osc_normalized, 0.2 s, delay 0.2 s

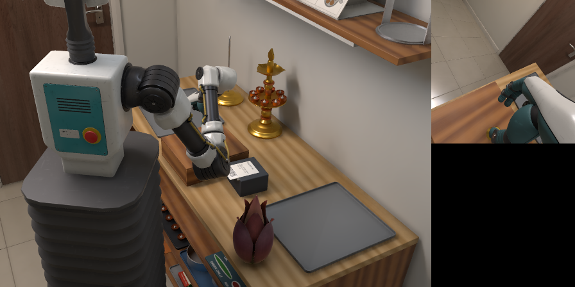R 421 -213 1002, 1 0 -100, 43 90 0, 46, tips 15 17 124, 24 78 125, 6 78 125, -10 40 66, -22 39 60. Base. Camera -1080 -462 1924, 83 10 -56, 13 -99 2

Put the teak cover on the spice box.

[0.002, -0.001, -0.001, 0.000, 0.000, 0.000, 0.04, 0.000, 0.000, 0.000, 0.000, 0.000, 0.000, 0.000, 0.000, 0.000, 0.000, 0.000, 0.000, 0.000, 0.000, 0.000, 0.000, 0.000, 0.000]
